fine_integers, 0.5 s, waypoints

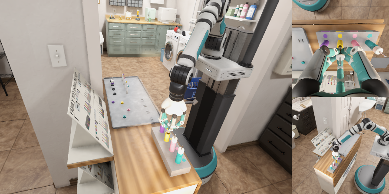R 553 383 139, 0 -1 -100, 86 51 0, 17, tips 0 -16 146, 15 -5 146, 9 13 147, -10 14 146, -16 -5 146. Base. Camera 902 851 632, -35 -77 -53, -93 37 9
55257,38333,13861,15499,27291,-80,1700,0,-1600,14608,1503,-451,14586,914,1344,14661,-1014,1396,14609,-1635,-513,14563,0,0,0

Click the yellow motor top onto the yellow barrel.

55077,38267,13303,15498,27289,-83,205,0,195,13510,-802,134,13088,-589,-861,12859,357,-827,12906,563,582,13064,-21,-18,-1
